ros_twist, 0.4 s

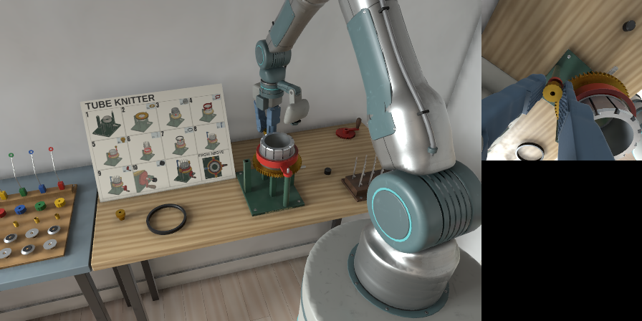R 538 215 151, 0 0 -100, -77 -64 0, 24. Base. Camera -370 258 727, 80 4 -60, 4 -100 -3

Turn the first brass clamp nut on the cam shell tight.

twist: {linear: {x: -0.004, y: 0.025, z: 0.000}, angular: {x: -0.03, y: 0.00, z: -2.18}}
gripper: {position: 0.000}
cmd_vel: {linear: {x: 0.000, y: 0.000}, angular: {z: 0.000}}
